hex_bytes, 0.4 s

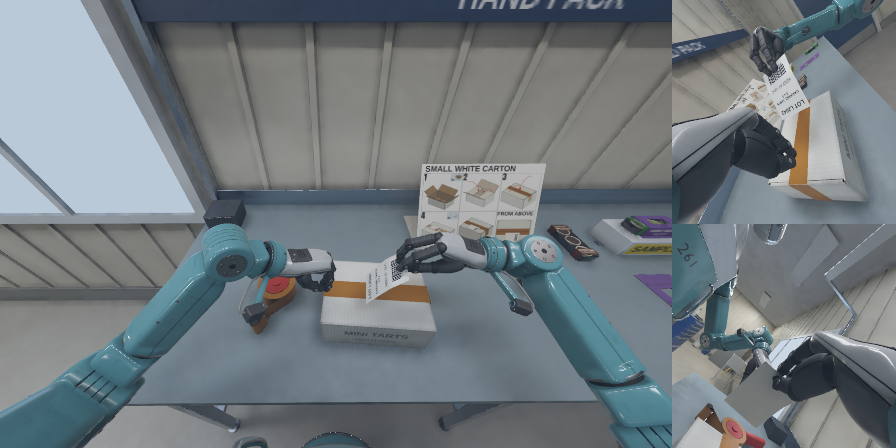R 129 343 261, -82 58 6, -57 -82 4, 0, tips 15 44 123, 21 53 125, 2 52 124. L -28 427 273, 19 98 9, -88 21 -43, 0, tips 14 -41 124, 22 -51 125, 4 -49 125. Base. Head 0 42. Camera 619, 0 67 74, 100 0 0

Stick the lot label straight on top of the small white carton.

7EF775862800800800FFF8008008008008008007F98168247E97F6803800800800FFF800800800800800800800800800800800800800800
